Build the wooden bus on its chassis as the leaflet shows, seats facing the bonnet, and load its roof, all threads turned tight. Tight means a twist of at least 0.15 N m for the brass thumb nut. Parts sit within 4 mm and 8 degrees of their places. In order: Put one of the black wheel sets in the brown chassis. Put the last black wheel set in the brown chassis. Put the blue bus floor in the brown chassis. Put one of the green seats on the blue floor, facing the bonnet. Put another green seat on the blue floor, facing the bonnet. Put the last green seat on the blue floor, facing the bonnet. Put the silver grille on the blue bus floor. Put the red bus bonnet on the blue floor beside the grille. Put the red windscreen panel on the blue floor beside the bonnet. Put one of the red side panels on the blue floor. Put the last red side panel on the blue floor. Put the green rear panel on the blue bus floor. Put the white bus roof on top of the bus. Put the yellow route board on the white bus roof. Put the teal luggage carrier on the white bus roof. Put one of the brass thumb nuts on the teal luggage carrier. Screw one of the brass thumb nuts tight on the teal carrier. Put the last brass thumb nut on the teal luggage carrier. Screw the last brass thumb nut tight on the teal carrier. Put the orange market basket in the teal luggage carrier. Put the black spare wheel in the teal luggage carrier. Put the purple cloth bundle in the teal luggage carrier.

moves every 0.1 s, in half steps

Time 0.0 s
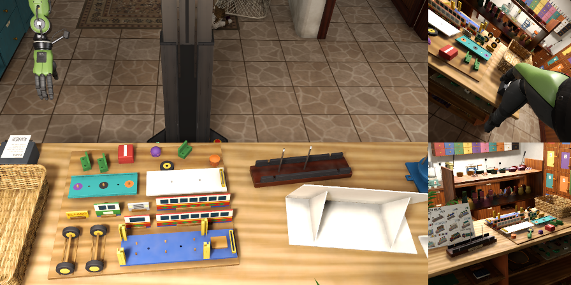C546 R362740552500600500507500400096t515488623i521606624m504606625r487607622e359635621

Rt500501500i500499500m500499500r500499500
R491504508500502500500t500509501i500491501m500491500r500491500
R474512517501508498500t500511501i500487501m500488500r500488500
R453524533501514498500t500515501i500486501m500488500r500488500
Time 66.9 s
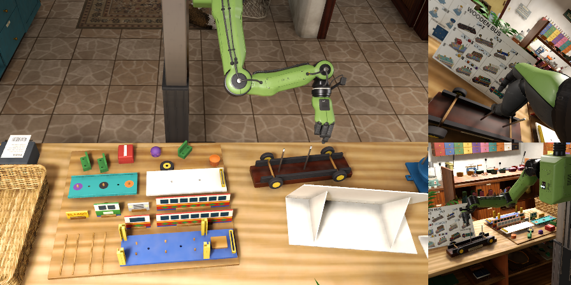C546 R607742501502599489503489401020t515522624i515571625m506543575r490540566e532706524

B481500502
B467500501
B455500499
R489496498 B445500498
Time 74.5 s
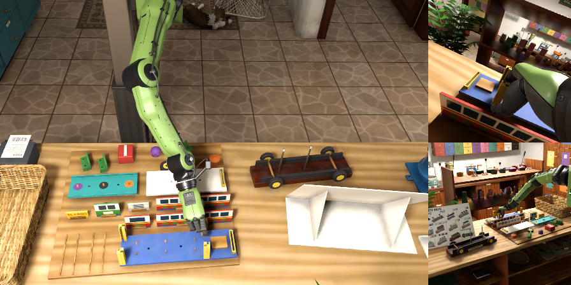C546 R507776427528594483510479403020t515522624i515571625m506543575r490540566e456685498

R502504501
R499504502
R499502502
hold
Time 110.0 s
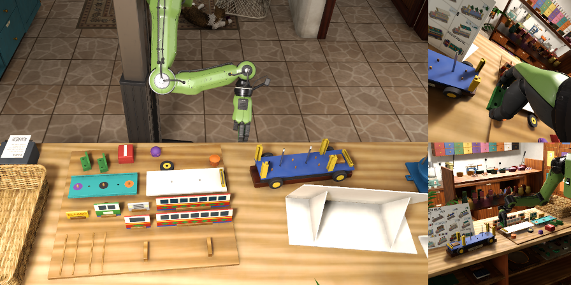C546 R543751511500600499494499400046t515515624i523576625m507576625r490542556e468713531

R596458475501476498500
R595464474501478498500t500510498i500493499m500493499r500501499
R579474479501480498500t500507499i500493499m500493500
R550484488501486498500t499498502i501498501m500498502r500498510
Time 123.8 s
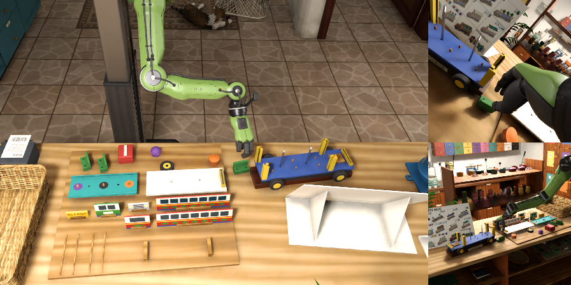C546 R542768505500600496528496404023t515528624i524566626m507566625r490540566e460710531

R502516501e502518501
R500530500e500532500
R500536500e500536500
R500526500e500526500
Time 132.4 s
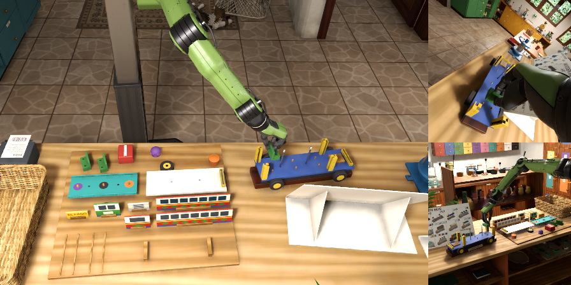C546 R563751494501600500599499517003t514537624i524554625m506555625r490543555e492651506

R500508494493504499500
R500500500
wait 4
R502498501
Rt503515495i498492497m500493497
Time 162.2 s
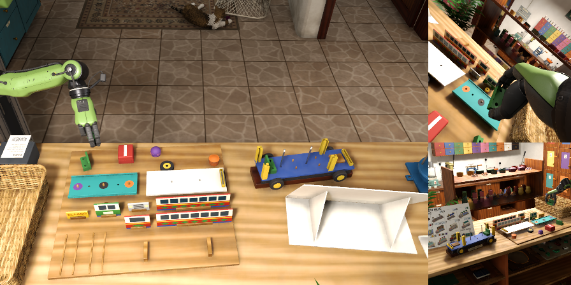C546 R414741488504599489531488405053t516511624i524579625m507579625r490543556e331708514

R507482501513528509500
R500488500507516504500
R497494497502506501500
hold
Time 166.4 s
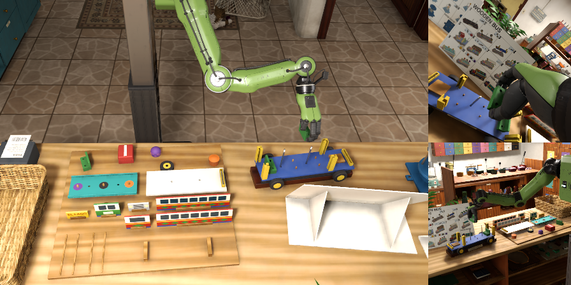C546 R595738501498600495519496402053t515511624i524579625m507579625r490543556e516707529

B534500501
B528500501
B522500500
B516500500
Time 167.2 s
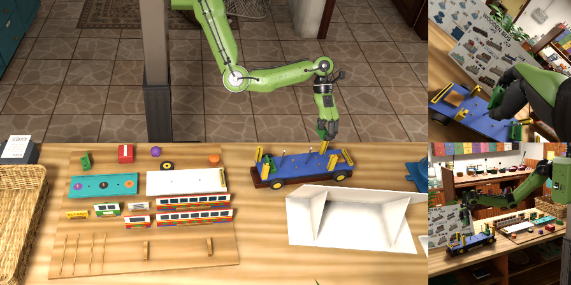C546 R608738502498600495519496402053t515511624i524579625m507579625r490543556e531707530

R504522498503500503500
R511544494507500504500
R514554493507500504500
R511550494506500502500
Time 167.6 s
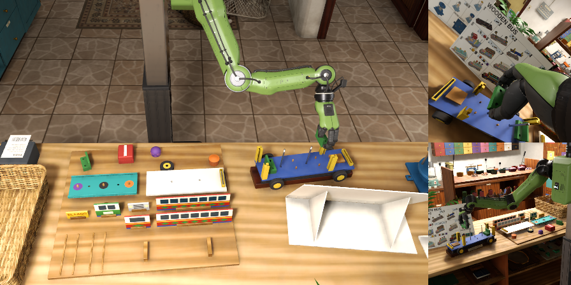C546 R610747501496600500519501402053t515511624i524579625m507579625r490543556e533708532

R505530497504500501500t499515499
R502510501
hold
hold
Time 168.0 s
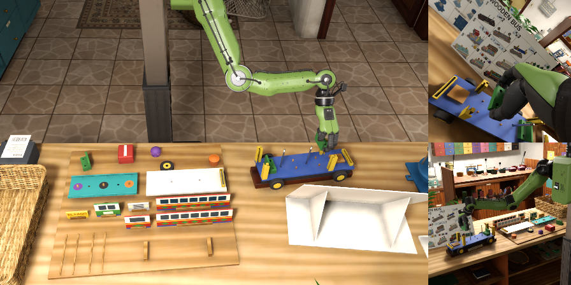C546 R610750501496600501519502402053t514510624i524578625m507579625r490543556e534708533

Rt502516498
hold
hold
R500498500
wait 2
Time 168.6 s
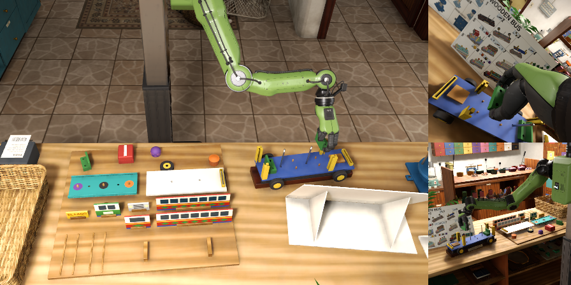C546 R610750501496600501519502402053t515511624i524578625m507579625r490543556e534708533

hold
R500504500
R500516500e500518500
R500532503e500534500
R502536501e500540500
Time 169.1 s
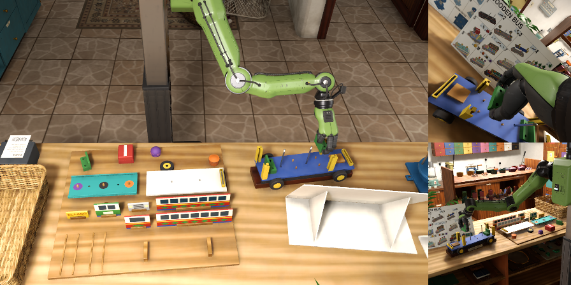C546 R610753501496600501519502402053t515511624i524578625m507579625r490543556e534712533

R503528500e502528501
R500512500
Rt503516499i499492499
hold
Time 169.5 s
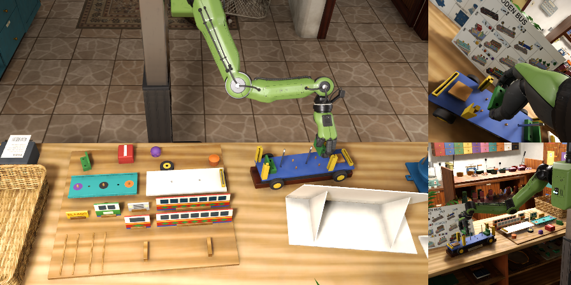C546 R611757501496600501519502402053t515511624i524578625m507579625r490543556e534716533

hold
hold
R500502500
R500512500e500512500
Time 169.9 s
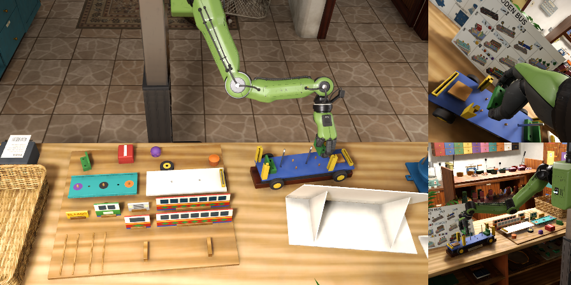C546 R611757501496600501519502402053t516510624i524578625m507579625r490543556e534716533

R500528500t500516498e502530501
R502542501e502542501
R502546501e502544501
R502542501e500542500
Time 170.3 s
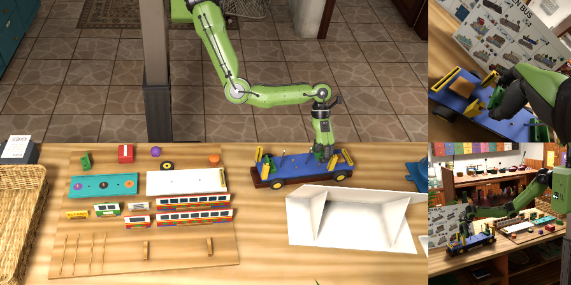C546 R611765501496600501519502402053t516510624i524578625m507579625r490543556e534723534

R500528500e501534498
R500510500
hold
R499500502
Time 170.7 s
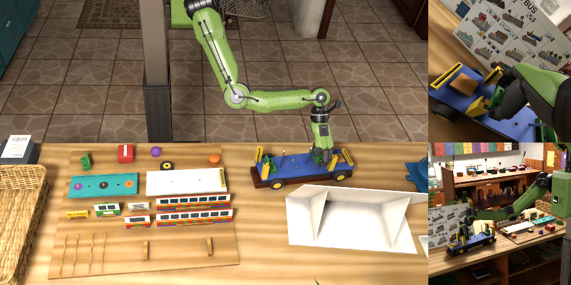C546 R611769501496600501519502402053t516510624i524578625m507579625r490543556e534728533

R499502502
hold
R500498500
R502492501
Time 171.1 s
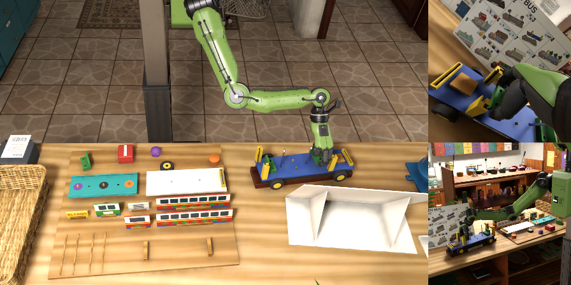C546 R611768501496600501519502402053t516510624i524578625m507579625r490543556e534728533

R502484501
R503480500499498502500
R503482500
R500490500
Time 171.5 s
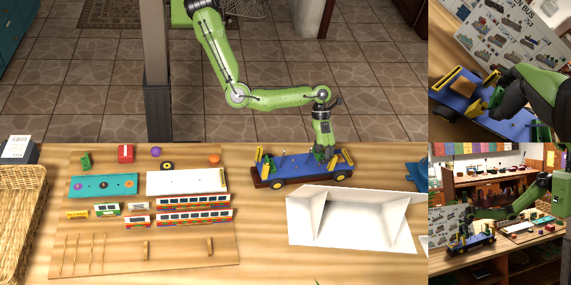C546 R611765501495600500520501402053t516510624i524578625m507579625r490543556e535727533

R499496502
hold
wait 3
Rt499516499
hold
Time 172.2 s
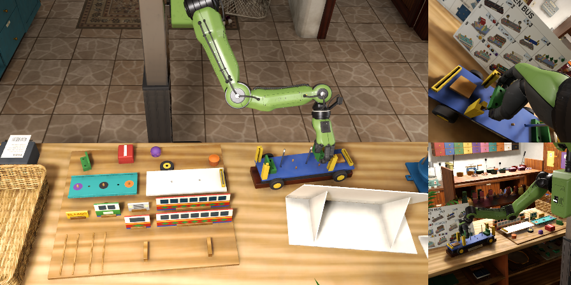C546 R611765501495600500520501402053t515510624i524578625m507579625r490543556e535727533

hold
R500502500
R500510500e502510501
R499522502t502516498e502522501
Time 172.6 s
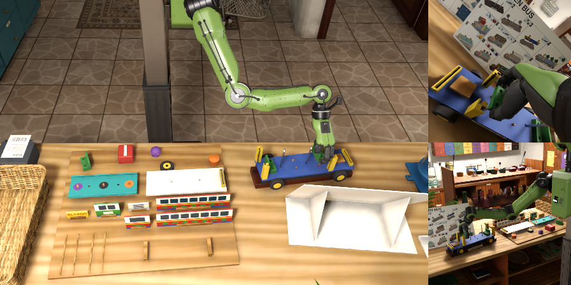C546 R611765501495600500520501402053t514510624i524578625m507579625r490543556e535727533

R499524502e500526500
R502514501e502516501
hold
hold
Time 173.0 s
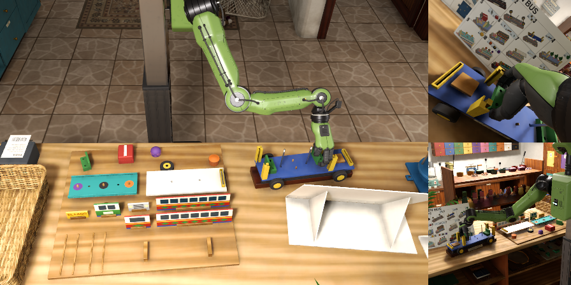C546 R611769501495600501520502402053t515510624i524578625m507579625r490543556e535731533

hold
hold
R498504499
R500504500
R499506502e500508500
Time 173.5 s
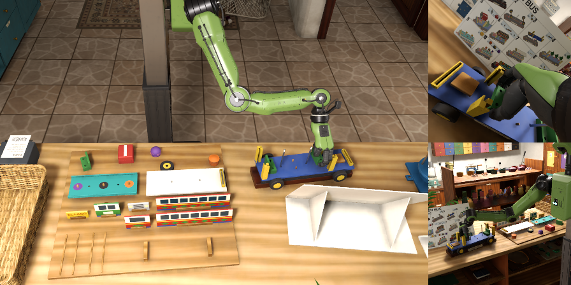C546 R611769501495600501520502402053t515510624i524578625m507579625r490543556e534731533

R499506502e503510500
R500508500e501510498
R501506498e503508500
R500508500e502510501
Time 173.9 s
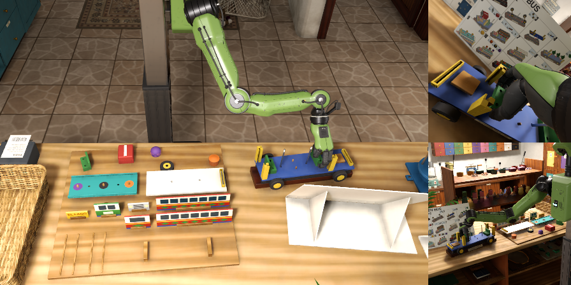C546 R611771501495600500520501402053t515510624i524578625m507579625r490543556e535733533

R499508502e500510500
R499508502e500508500
R500508500e502508501
R500506500
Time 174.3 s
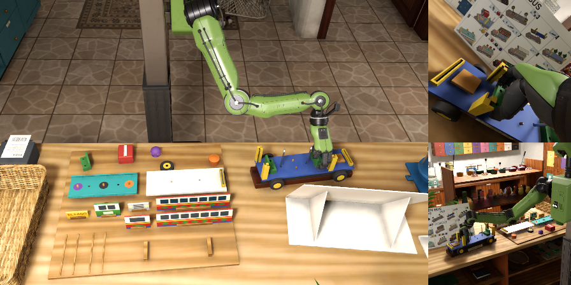C546 R611773501495600500520501402053t515510624i524578625m507579625r490543556e534735533

R500504500
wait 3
Rt501509500i499496500m500496500
Rt500501500i500499500m500499500
Rt500499500i500501500m500501500
Rt500498500i500503500m500503500
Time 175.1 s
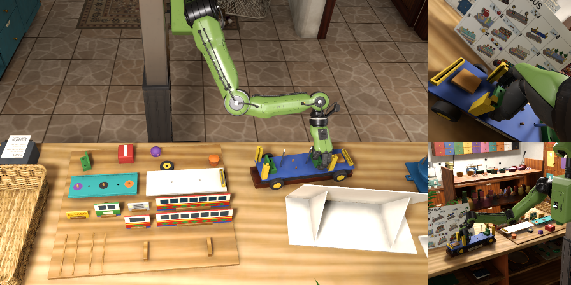C546 R611773501495600500520501402056t515509624i524579626m507580625r490543556e534735533

Rt500497500i500504500m500504500
Rt500494500i500509500m500508500r500499502
Rt500496500r500499505
Rt500498500r500497506
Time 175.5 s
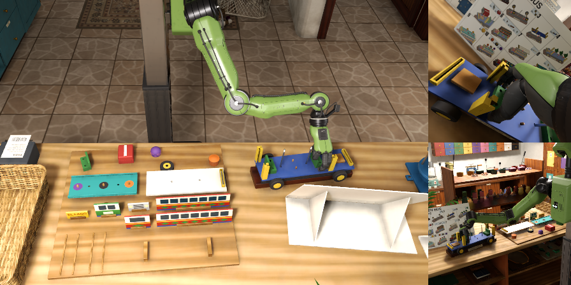C546 R611773501495600500520501402068t515504624i524587626m507587625r490542558e534735533

Rr500498506
Rt500501500r500499505
hold
hold
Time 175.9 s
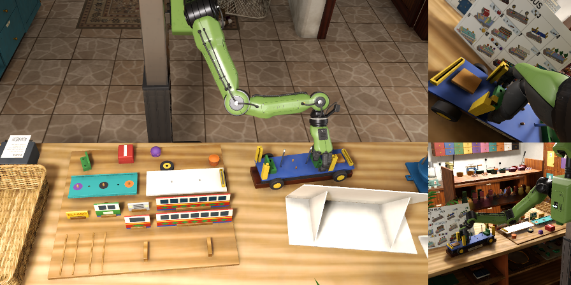C546 R611773501495600500520501402069t515504624i524589626m507588625r490540565e534735533

R499496502r500500501
R499484502e502486501
R500468500e502468501
R500452500e503456500
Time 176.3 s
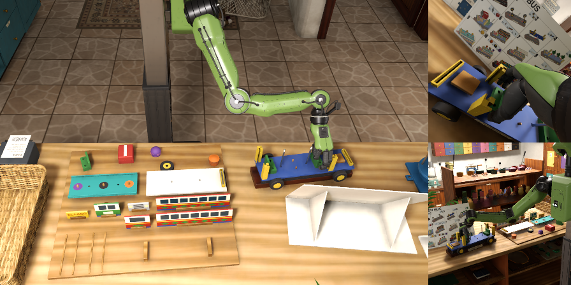C546 R611770501495600500520501402069t515505624i524589626m507588625r490540566e535732533

R499446502e503454500
R500448500e501454498
R500456500e502456501
R500472500e499464502
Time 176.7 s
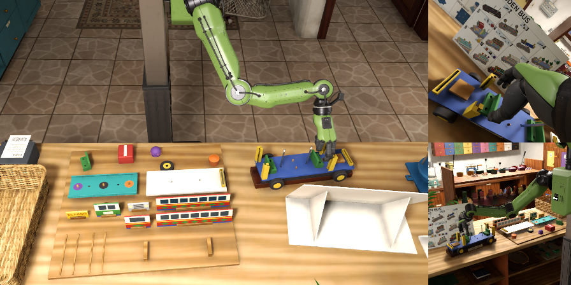C546 R611759501495600500520501402069t515505624i524589626m507588625r490540566e535722533

hold
hold
R500500500
hold
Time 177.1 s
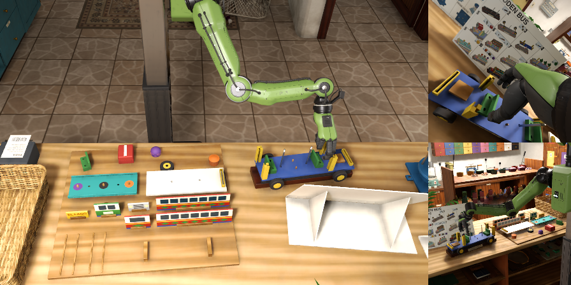C546 R611758501495600501520502402069t515505624i524589626m507588625r490540566e534720533

hold
R499478502t500499500i500501500m500502500
R497454503497502500500
R487434512493502499500
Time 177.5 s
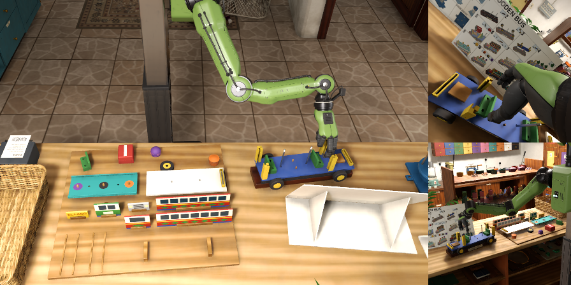C546 R611753501495600499519500402070t515504624i524589626m507590625r490540566e535719532

R468430525491502498500
R444454539488502495500
R425484552488500492500
R413506554488496492500
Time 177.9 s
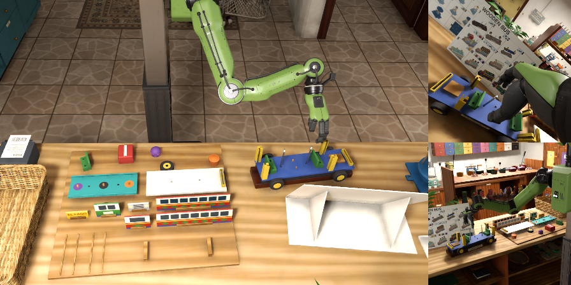C546 R600744508499600491518492402071t515504624i524590626m507590625r490540566e525720527

R405516550488490492500
R402524545490486494500
R401528540491486495500
R400528532494486495500
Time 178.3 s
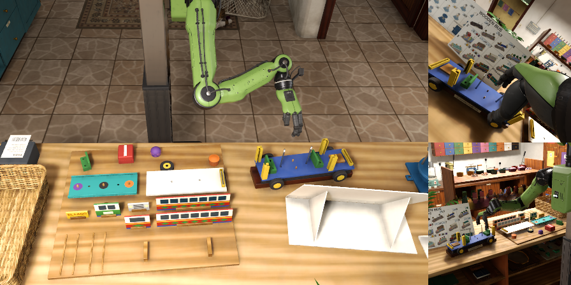C546 R580748517506598483526482405071t515504624i524590626m507590625r490540566e503718520

R398524528496486499500
R397518527497486500500
R397514524500488503500
R399516518500490506500
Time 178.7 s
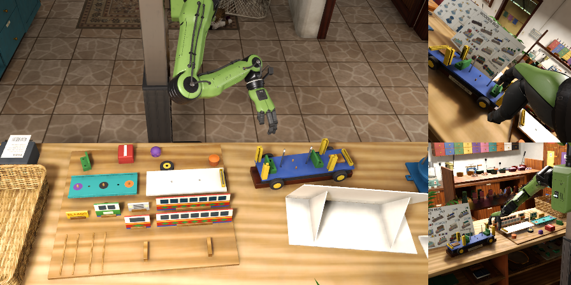C546 R558751522509598481535479409071t515504624i524590626m507590625r490540566e487700508

R406520508502494510500
R423522499501496511500
R446522495501498511500
R471516496
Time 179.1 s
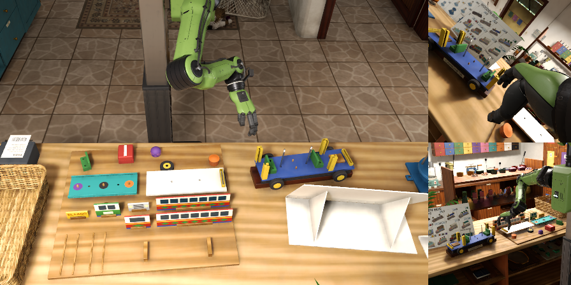C546 R542755522504598482540482410071t515504624i524590626m507590625r490540566e489681500

hold
R496502502
hold
hold
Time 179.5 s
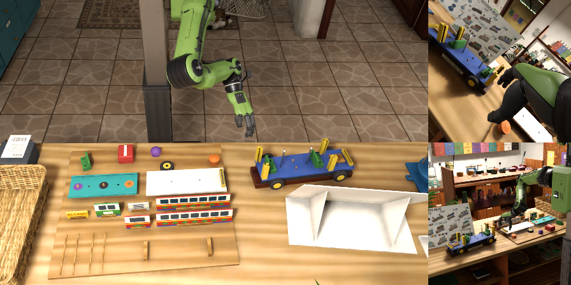C546 R541756522503598482540482410071t515504624i524590626m507590625r490540566e489680500

R500500500 B497500500
B490500500
B481500500
B473500500
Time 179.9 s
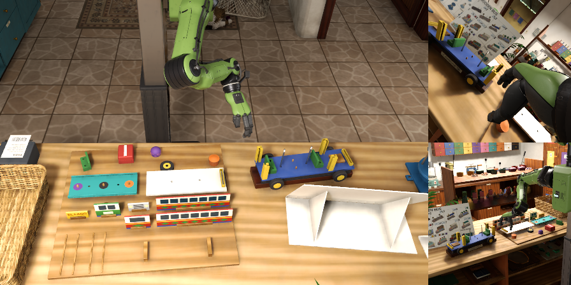C546 R538756521502598482540483410071t515504624i524590626m507590625r490540566e485680500

B466500499
B459500499
B453500499
B447500499
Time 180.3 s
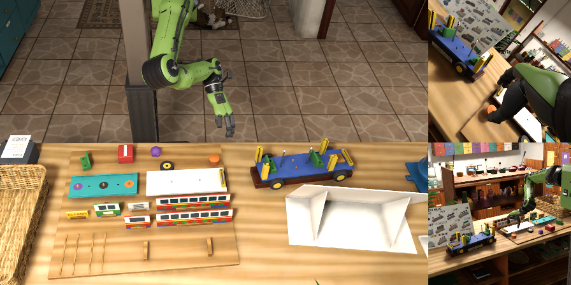C546 R520756520502598482540482410071t515504624i524590626m507590625r490540566e468680499

B441500499
B437500498
B433500498
B430500498
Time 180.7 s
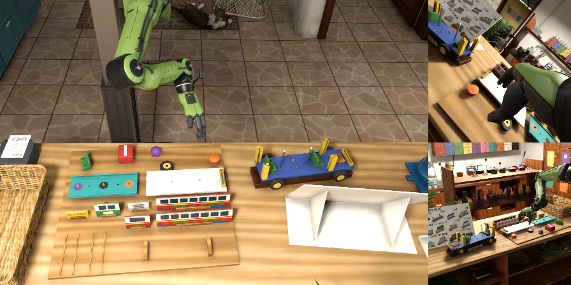C546 R493756518502598482539482410071t515504624i524590626m507590625r490540566e441680497

B428500499
B427500499
B427500498
B427500498
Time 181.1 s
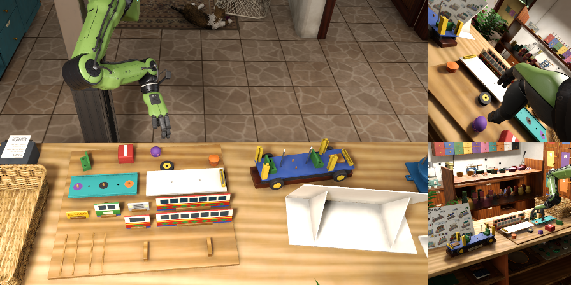C546 R462756516502598482539482410071t515504624i524590626m507590625r490540566e410680495

B428500498
B431500499
B434500499
B438500499
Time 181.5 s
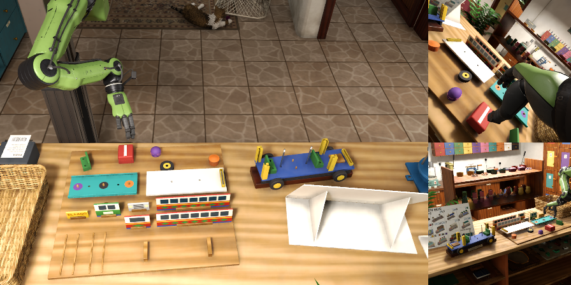C546 R435756514503598482539482410071t515504624i524590626m507590625r490540566e380680493

B443500498
B448500498
B454500499
B461500499
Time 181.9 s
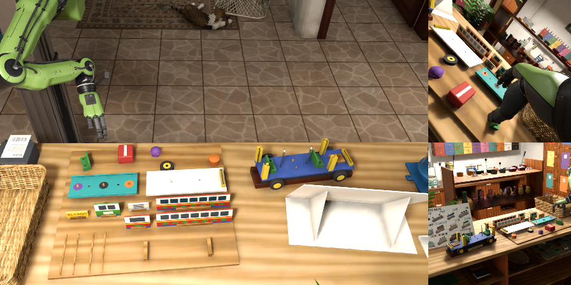C546 R411756512502598482538482409071t515504624i524590626m507590625r490540566e357680492

B468500499
B475500500
B483500500
B491500500
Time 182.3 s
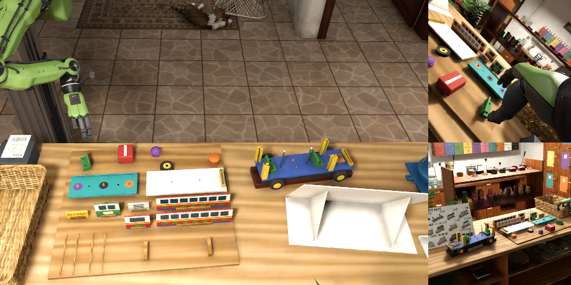C546 R398756511502598482538482409071t515504624i524590626m507590625r490540566e346680491

hold
hold
hold
hold
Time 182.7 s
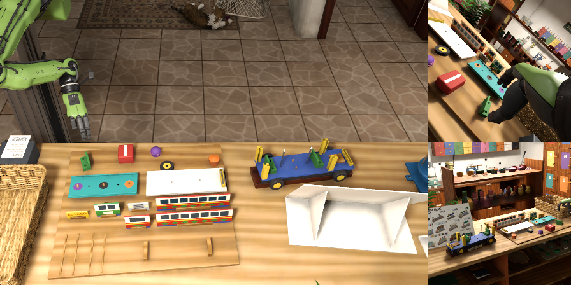C546 R398756511502598482538482409071t515504624i524590626m507590625r490540566e345680491

hold
R498522487503500500500
R500544473506500500500
R498554466507500501500
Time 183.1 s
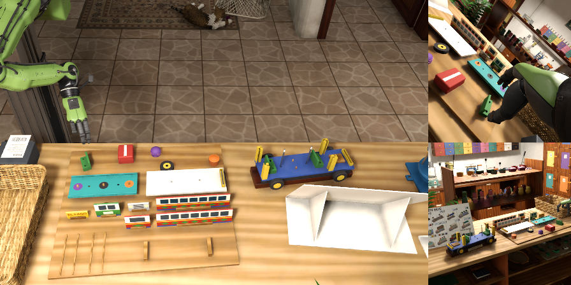C546 R397760509502599484538484409071t515504624i524590626m507590625r490540566e346679491

R495554466507500501500
R491550465507500501500
R489544467507498501500
R493528478
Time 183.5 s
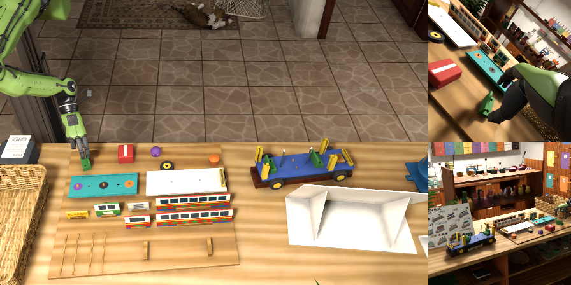C546 R396771501501599489539490408071t515504624i524590626m507590625r490540566e346677490

R499510492502500501500
hold
hold
hold
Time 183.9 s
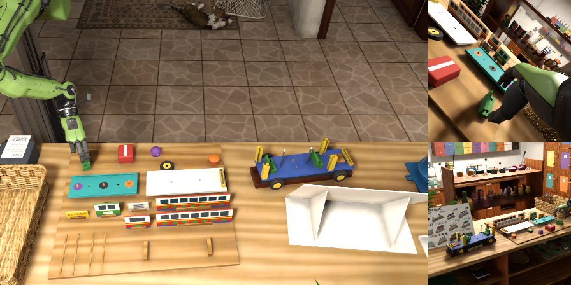C546 R396772500501599490539490408071t515504624i524590626m507590625r490540566e345678490

hold
R500500500
R498500499
hold
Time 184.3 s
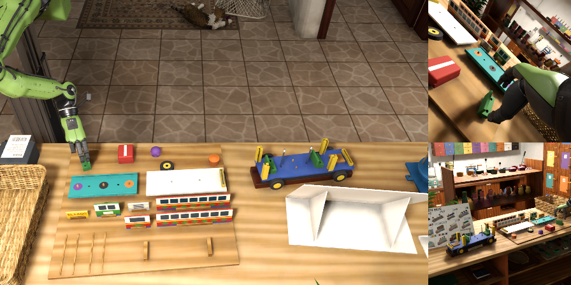C546 R396772500501599490539490408071t515504624i524590626m507590625r490540566e345677490

hold
hold
R500522500507500501500
R501546498513500501500
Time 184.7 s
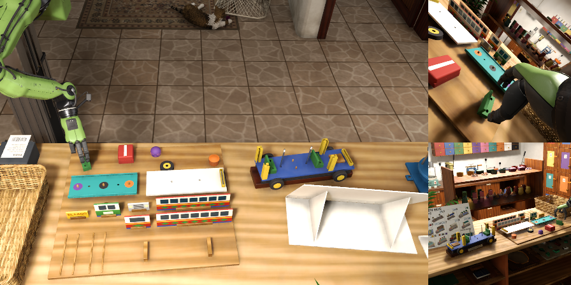C546 R396774500501600491539492408071t515504624i524590626m507590625r490540566e344679491

R501550498511500499500
R503540497508500499500
R503536500507498501500
R503532503
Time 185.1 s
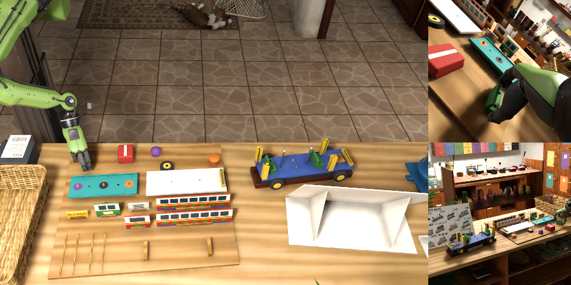C546 R396784500500600499540499408071t515504624i524590626m507590625r490540566e333690497

R502520501503500500500
hold
hold
Rt500504500i500496500m500496500
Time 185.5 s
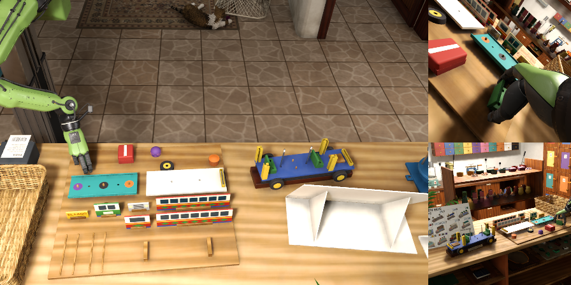C546 R396786500500600500540500408071t515504624i524590626m507590625r490540566e331694499

Rt500505500m500495500
Rt500505500i500496500m500495500
Rt500505500i500495500m500495500
Rt500504500m500495500
